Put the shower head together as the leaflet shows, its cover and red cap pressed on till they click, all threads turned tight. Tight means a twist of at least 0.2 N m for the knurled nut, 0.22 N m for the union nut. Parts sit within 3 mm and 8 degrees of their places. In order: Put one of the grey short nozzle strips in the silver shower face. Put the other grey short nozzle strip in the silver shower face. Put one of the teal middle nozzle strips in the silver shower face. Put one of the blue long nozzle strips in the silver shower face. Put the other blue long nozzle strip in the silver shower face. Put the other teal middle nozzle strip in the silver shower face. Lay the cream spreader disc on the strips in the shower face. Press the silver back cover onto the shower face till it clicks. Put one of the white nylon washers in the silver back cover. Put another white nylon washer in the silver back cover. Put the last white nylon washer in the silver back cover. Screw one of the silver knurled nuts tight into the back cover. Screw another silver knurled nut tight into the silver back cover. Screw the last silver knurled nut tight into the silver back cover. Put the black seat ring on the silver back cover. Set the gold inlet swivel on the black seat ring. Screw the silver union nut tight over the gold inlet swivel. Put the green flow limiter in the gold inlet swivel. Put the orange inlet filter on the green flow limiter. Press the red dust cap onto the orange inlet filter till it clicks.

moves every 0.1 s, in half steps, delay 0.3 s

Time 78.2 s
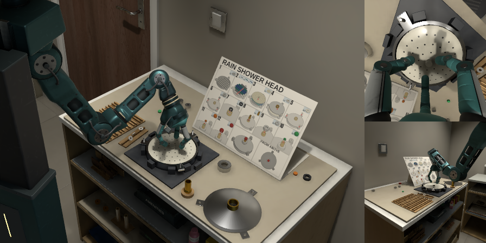C538 R500771570502600500425501566051t500466652i529517652m471517652e436743551

R561498422500500497500
R561500422
R561500422499500496500
R561500422
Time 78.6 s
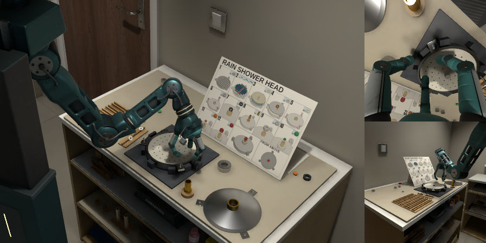C538 R514770553503600501425501566052t500466652i529517652m470517652e443741544

R561500422
R561498422500500497500
R561498422
R561500425499500496500
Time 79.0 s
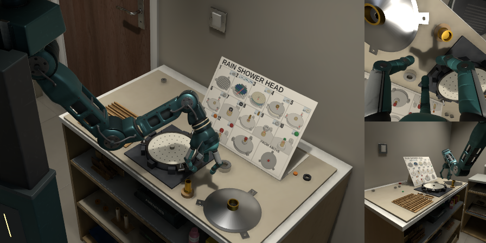C538 R527770535504600501425502566052t500466652i529517652m470517652e452737538

R556504428
R548508437
R533516460
R516522481
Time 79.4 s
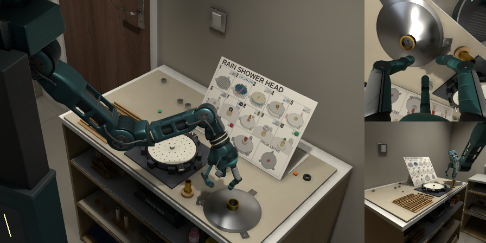C538 R541770518506600502425503566052t500465652i529517652m470517652e461730530

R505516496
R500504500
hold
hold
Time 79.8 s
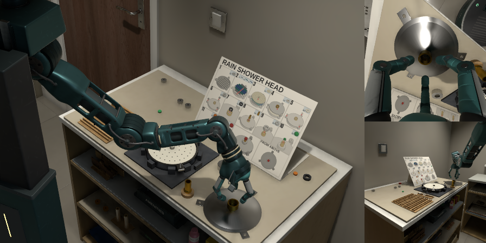C538 R547774510506600502425503566052t500465652i529517652m470517652e465726527

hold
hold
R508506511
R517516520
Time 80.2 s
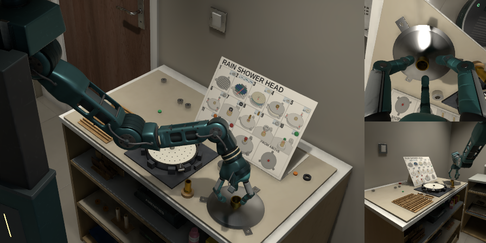C538 R547774510506600501425504566052t500465652i529517652m470517652e465726527

R516528518
R507536510
R501534502
R500522500500500497500
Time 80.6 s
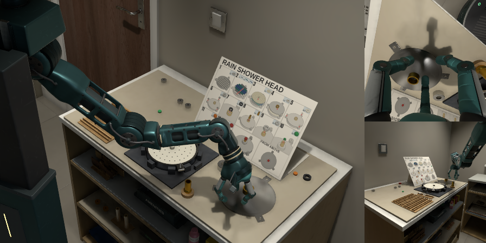C538 R549777513506600501425504566052t500465652i529517652m470517652e467724528

R500510500
hold
hold
hold
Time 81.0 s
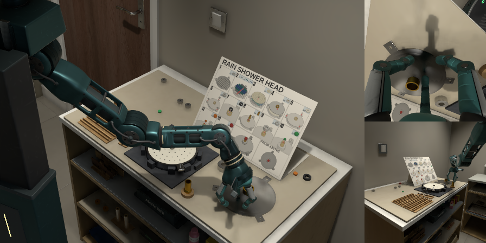C538 R550783513507600501425504566052t500465652i529517652m470517652e466725529

Rt500504500i496497500m504498500
hold
Rt500504500i496497500m504498500
Rt500504500i496497500m504498500
Rt500504500i496497500m504498500
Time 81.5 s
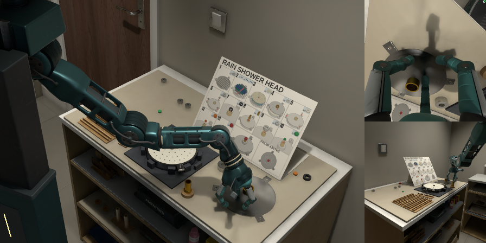C538 R550783513507600501425505566046t500468652i527515653m473516652e466725529

Rt500504500i496497500m504498500
Rt500504500i496497500m504498500
Rt500504500i496497500m504498500
Rt500504500i496497500m504498500
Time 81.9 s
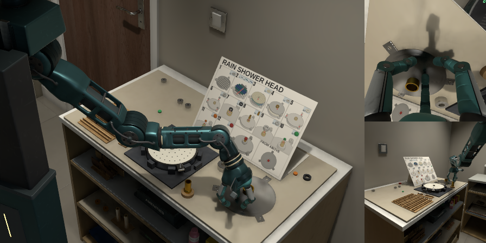C538 R550783513507600501425505566037t500472652i523513653m476514652e466725529

Rt500504500i495497500m504498500
Rt500504500i495497500m504498500
Rt500504500i495497500m504498500
Rt500504500i495497500m504497500
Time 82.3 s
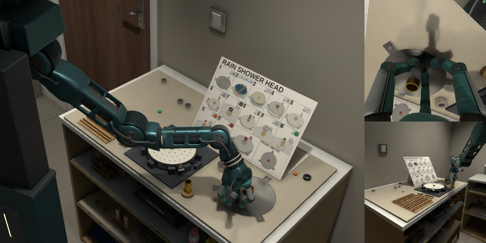C538 R550783513507600501425505566027t500477652i518510653m481511652e466725529

Rt500504500i495497500m504497500
Rt500504500i495497500m504497500
Rt500504500i495497500m505497500
Rt500504501i495497500m505497500
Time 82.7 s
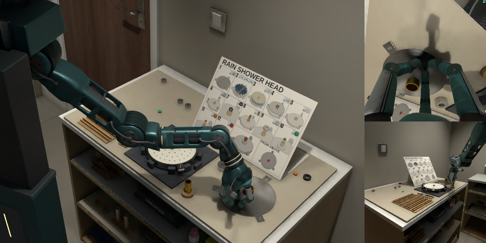C538 R550783513507600501425505566016t500482652i512507653m485509653e466725529

Rt500504501i495497500m505497500
Rt500505500m505497500
Rt500506499i498499499m505497499
Rt500506499m505497499
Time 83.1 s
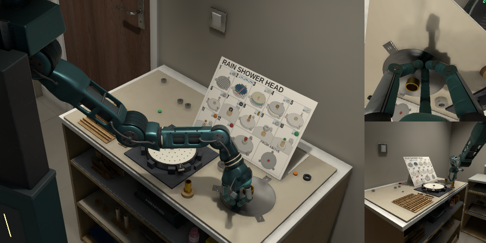C538 R550783513507600501425505566004t500487653i507504653m490506653e466725529

Rt500505498i493496496m507496496
hold
hold
Rt500501498i496498497m504498497
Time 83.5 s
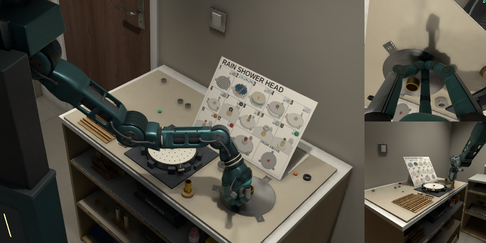C538 R550783513507600501425505566000t500491653i506503654m493504653e466725529

Rt500490500i507504499m493504499
Rt500479500i519511500m482511500
Rt500476500i523513500m478513500
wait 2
Rt500498500
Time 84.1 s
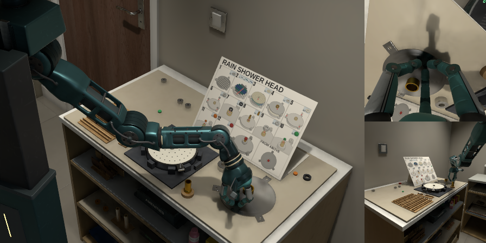C538 R550783513507600501425505566032t500473653i520511653m480512653e466725529

hold
R500494500
R500484500
R500478500
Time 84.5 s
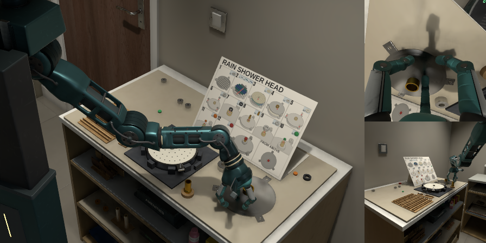C538 R550783513507600501425505566052t500466652i529517653m470517653e466725529

R498478501
R498484501
R500492500
hold
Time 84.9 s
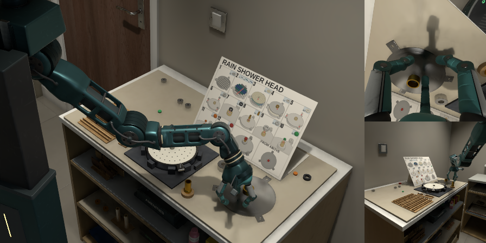C538 R550779513507600501425505566052t500466652i529517653m470517653e466725529

hold
hold
R499492498
R499484498
R498482501
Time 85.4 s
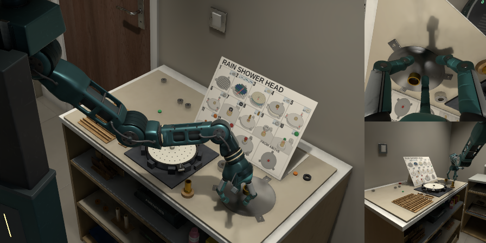C538 R550778514507600501425505566052t500466652i529517653m470517653e466725529

R498484501
hold
R500498500
hold
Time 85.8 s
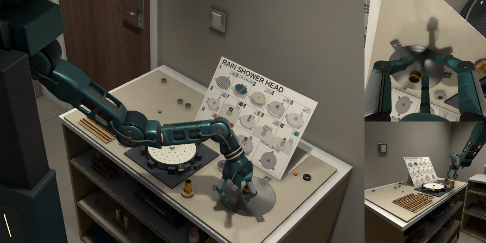C538 R549775513507600501425505566052t500466652i529517653m470517653e466725529

hold
R507498510502504499500
R517494522502506499500
R529490536502508496500
R538486547502512493500
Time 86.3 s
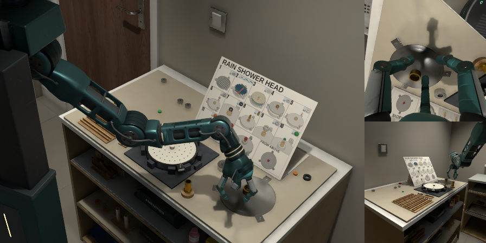C538 R550774514507600501425505566052t500466652i529517653m470517653e467724529

R540490550502514493500
R538496547502512493500
R522506529502508496500
R508516511
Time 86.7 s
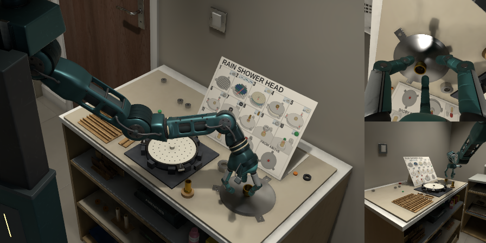C538 R556772522511599502431506572052t500466652i529517653m470517653e473717534

hold
R500504500
R500500500
hold
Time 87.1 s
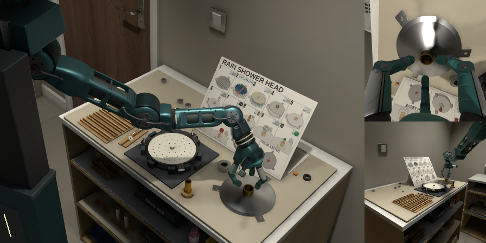C538 R561774527513599503434506575052t500466652i529517653m470517653e476712536

hold
hold
R500512500
R500524500
R500532500
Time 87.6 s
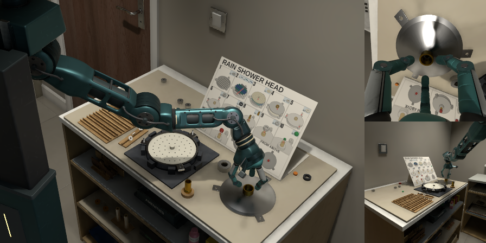C538 R561774527513599503434507575052t500466652i529517653m470517653e476712536

R500534500
R500526500
R500516500
hold
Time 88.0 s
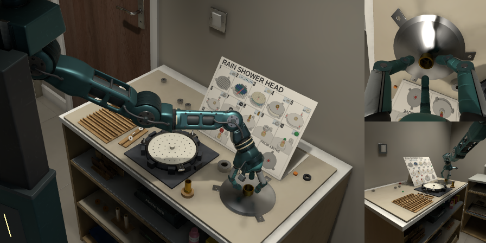C538 R561780527513599503434506575052t500466652i529517653m470517653e477710536

hold
hold
Rt500505500i495497500m505497500
hold
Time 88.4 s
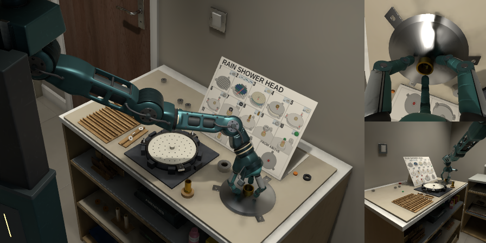C538 R561783527513599503434507575052t500466652i529517653m470517653e478709536

Rt500505500
Rt500505500i495497500m505497500
Rt500505500i495497500m505497500
Rt500505500m505497500
Rt500501500i495497500m502499500
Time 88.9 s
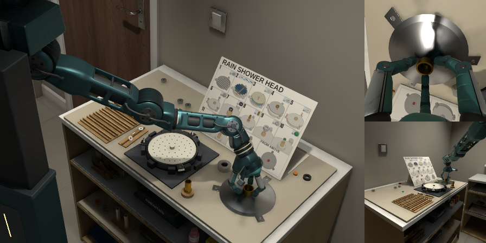C538 R561783527513599503434507575042t500471652i526515653m475515653e478709536

Ri495497500m500500499
Ri494497499
Rt500506498i493496497m507496497
Rt500516494i482489490m520488491
Rt500525488i471483481m531482482
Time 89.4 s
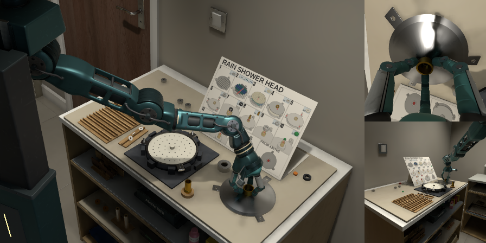C538 R561783527513599503434506575035t500474653i521512653m477513653e478709536

Rt500527485i468481477m533481478
Rt500527486i468482478
hold
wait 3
R503500500499500498500
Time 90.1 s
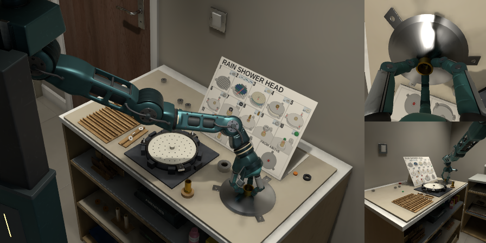C538 R561783527513599503434506575030t500476652i519511652m479512652e478709536

hold
hold
hold
R500480500
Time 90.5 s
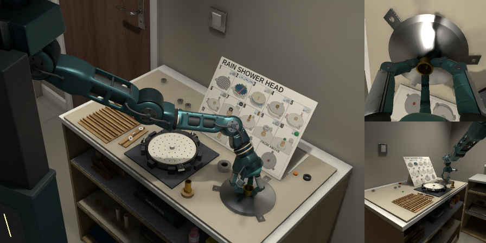C538 R561783527514599503435507575030t500476652i519511652m479512652e478708536

R498460501
R490438507
R475424516
R451438534
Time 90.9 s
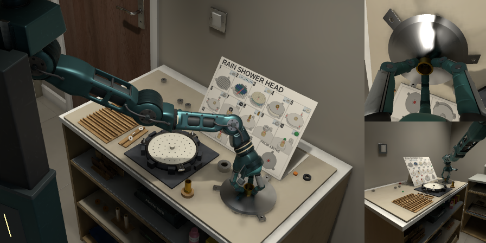C538 R561778527514599503435507575030t500476652i519511652m479512652e476712536

R430460550
R419480558
R417486559
R415490561
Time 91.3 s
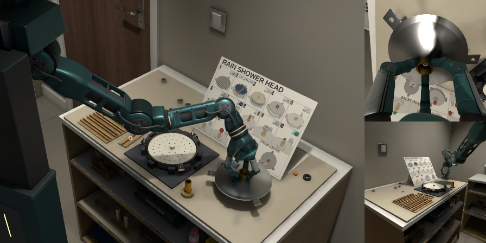C538 R551767534514599503435507575030t500476652i519511652m479512652e467724539

R417492559
R417492559
R415492561500502500500
R417490562
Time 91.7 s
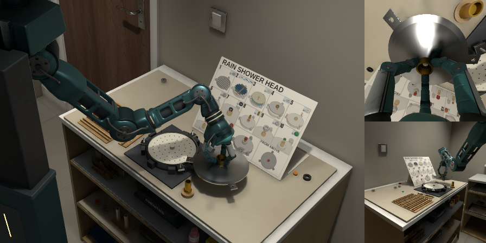C538 R531765549514599502434508575030t500476652i519511652m479512652e454735545

R417490559
R419492558m531480479
R419492558
R425496556m531480479
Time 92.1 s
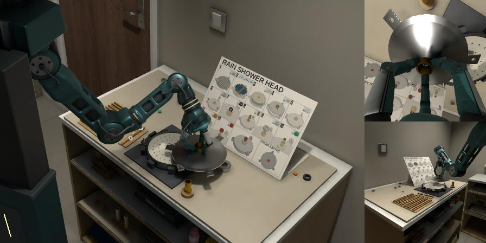C538 R515764561515599502435508576030t500476652i519511652m479512652e442741550

R433504550501502502500m531480479
R455514534m531480479
R481524514m531480479
R497518502i469483479m531480479
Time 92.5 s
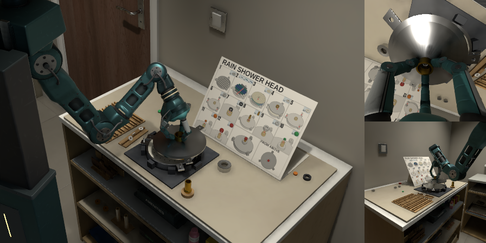C538 R499763573515599503435508576030t500476652i519511652m479512652e433744553

Rm531480479
Rm531480479
Ri469483479m531480479
Ri469483479m531480479
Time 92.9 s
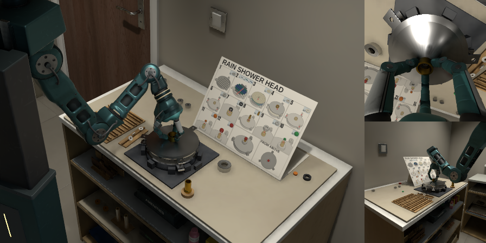C538 R496767575514599503436507576030t500476652i519511652m479512652e431745553

Ri469483479m531480479
R497496500i469483479m531480479
Ri469483479m531480479
Ri469483479m531480479
Ri469483479m531480479
Ri469483479m531480479
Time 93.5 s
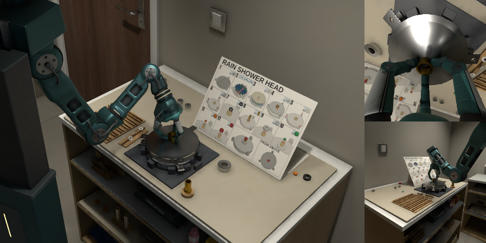C538 R496767575514599503436507576030t500476652i519511652m479512652e431745553

Ri469483479m531480479
R500500500i469483479m531480479
R500504500501500502500i469483479m531480479
R500508500500502503500i469483479m531480479
R499512498i469483479m531480479
R500512500500500500500t500526486i469483479m531480479
Ri469483479m531480479
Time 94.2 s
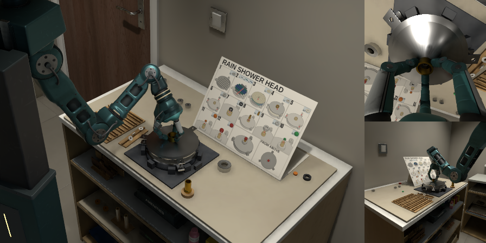C538 R496768575513599503436506576030t500476652i519511652m479512652e431745553

Ri469483479m531480479
Ri469483479m531480479
Ri469483479m531480479
R499500498i469483479m531480479
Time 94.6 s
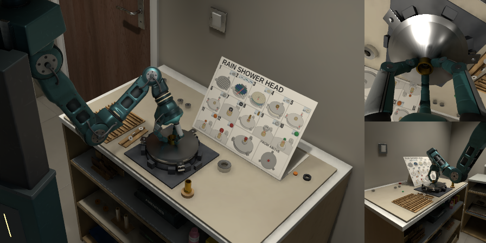C538 R496771575513599503436506576030t500476652i519511652m479512652e430745552

R499508498i469483479m531480479
R500514500i469483479m531480479
R500516500i469483479m531480479
R499514498i469483479m531480479
R499514498501500502500i469483479m531480479
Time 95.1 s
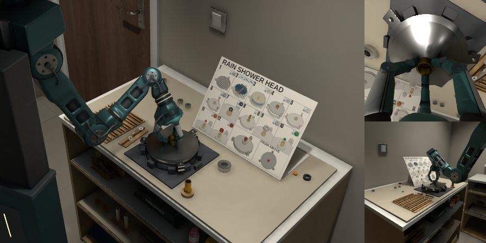C538 R496772575513599503436506576030t500476652i519511652m479512652e430746552

R499520498501500502500i469483479m531480479
R500526500i469483480m531479479
R498528501i469482479
hold
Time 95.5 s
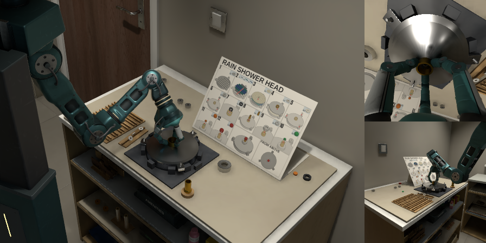C538 R496774575513599504436506577030t500477652i519511651m479512652e429746551

R500528500
hold
hold
R500532500
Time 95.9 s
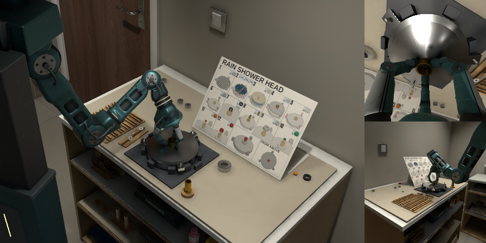C538 R496774575514599504436506577030t500477652i519511651m479512652e429746551

R500536500
hold
hold
R500522500
R500512500
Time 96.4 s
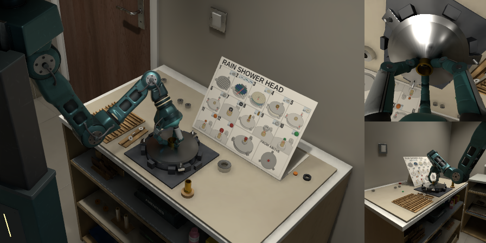C538 R496774575514599504436506577030t500477652i519511650m479512652e429746551

R500502500
R500494500
R500492500
hold
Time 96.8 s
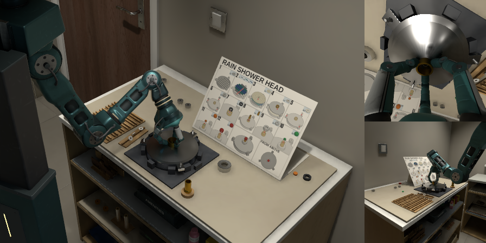C538 R496774575513599504436505577030t500477652i519511651m479512652e429746551

hold
R500496500t500513494i483490491m518490491
Rt500501500i499500500m501500500
Rt500499500i501500500m499500500
Rt500499500i501501500m499501500
Rt500499499i501501499m499501499
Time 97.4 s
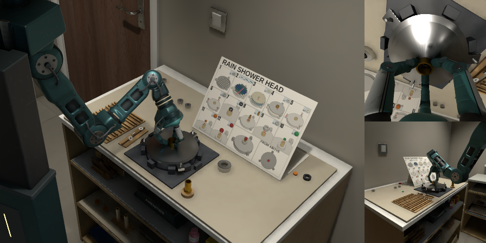C538 R496774575512599504436505577031t500475652i520512652m479512652e429746551

Rt500498499i501501499m498501499
Rt500496499i502501499m497502499
R497502500t500497500m498501500
Ri502501501m498501501
Ri502501501
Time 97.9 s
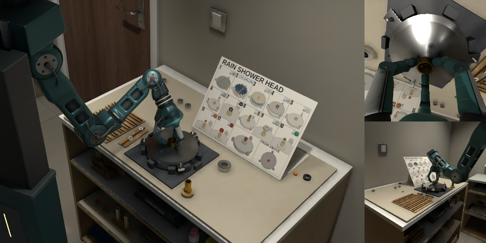C538 R496773575513599503436506577037t500473651i523513652m476514652e430746552

R500500500t500499501i502501501
Ri502501500
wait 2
R500484500
R498470501500498500500
R493470508500490500500
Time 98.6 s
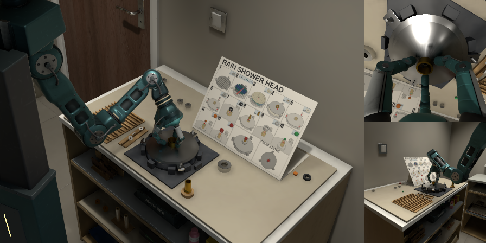C538 R496773575513599503436506577044t500469652i526515652m474515652e429746551

R486478515497480500500
R478488521497472500500
R474496525497466500500
R473500528496462501500
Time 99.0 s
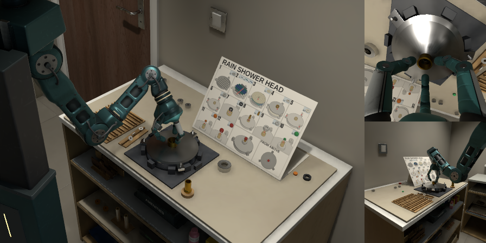C538 R495768576512599504432506573044t500469652i526515652m474515652e430745553

R473502528496462501500
R473502528498462501500
R473504528500464500500
R477510522499470498500
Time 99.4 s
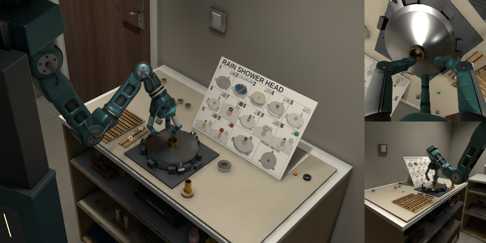C538 R489767582511599504415508552044t500469652i526515652m474515652e425747552

R484516515497478500500
R493510508
R498504501501498502500
hold
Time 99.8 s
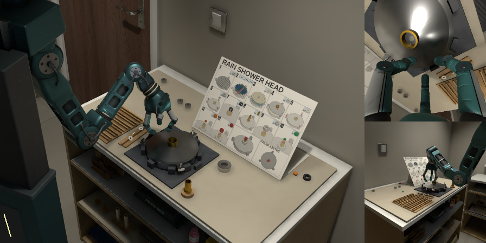C538 R484769587511599505405509530044t500469652i526515652m474515652e421748550

hold
Rm499500500
Rt500492502i507504502m493504502
Rt500475505i522512505m478513505
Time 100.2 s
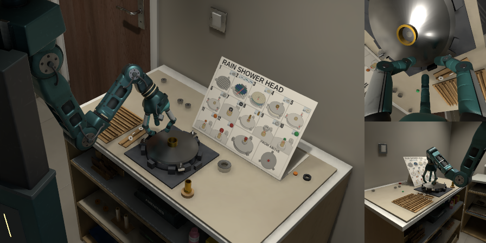C538 R484770588510599505404508527044t500469652i527515652m474515652e421748550

Rt500460503i537521503m463521502
Rt500456498i539522498m461522498
Rt500469495i527516495m473516495
Rm486508496
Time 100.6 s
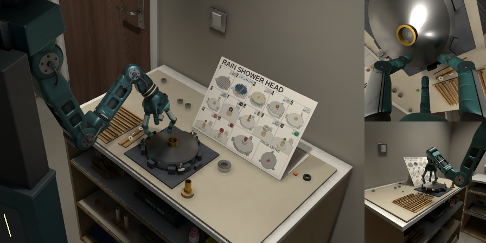C538 R483770588510599505404508527090t500446657i546526657m454526657e421748550

hold
hold
hold
R495494506499492498500t500507500i497499500m502499500
